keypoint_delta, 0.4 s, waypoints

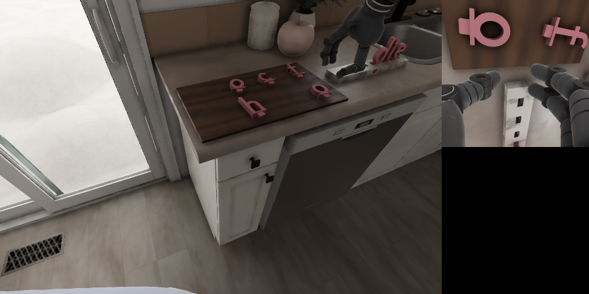R 369 321 655, -5 95 30, -37 -30 88, 38, tips 0 -31 176, 15 29 178, -15 30 178. Base. Head 22 47. Camera 403, 0 73 68, 100 0 0

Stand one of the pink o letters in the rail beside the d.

R440517520509495433519528433t500501500i500500500 B500500500
